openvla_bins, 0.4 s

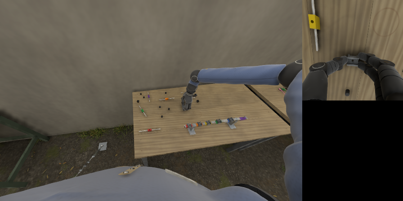R 323 58 990, 1 64 77, 18 76 -63, 27, tips 0 -25 176, 15 25 177, -15 25 178. Base. Camera 829, 0 -64 -77

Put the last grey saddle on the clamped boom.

185 124 87 128 128 128 20 128 128 128 128 128 128 128 128 128 128 128 128
